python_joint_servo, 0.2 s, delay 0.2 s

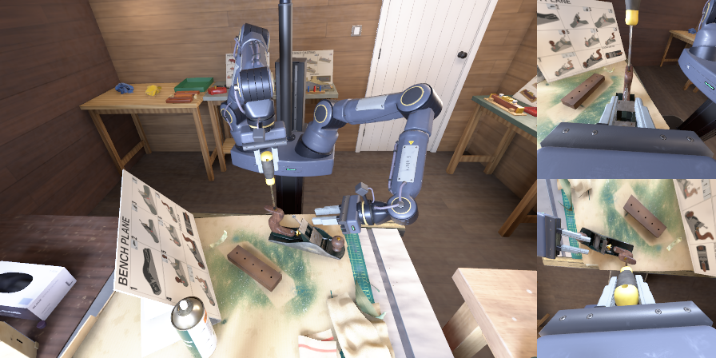R joints -59 52 -49 66 22 84 -1, 488 48 290, -4 7 -100, 30 -95 -7, 32. L joints 41 54 29 79 -160 -75 -123, 498 197 137, -10 -92 -37, -99 10 0, 30. Torso joints 589. Base. Camera 1038 204 670, -77 -22 -59, -24 97 -5
right.servo_j([-1.024, 0.904, -0.854, 1.152, 0.386, 1.460, -0.012])
right.gripper.move(0.032)
left.servo_j([0.724, 0.949, 0.504, 1.376, -2.801, -1.312, -2.140])
left.gripper.move(0.030)
torso.move(0.589)
base.move(0.000, 0.000, 0.000)

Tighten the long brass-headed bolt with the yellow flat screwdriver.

right.servo_j([-1.049, 0.919, -0.907, 1.169, 0.429, 1.456, 0.245])
right.gripper.move(0.000)
left.servo_j([0.724, 0.950, 0.503, 1.375, -2.801, -1.313, -2.139])
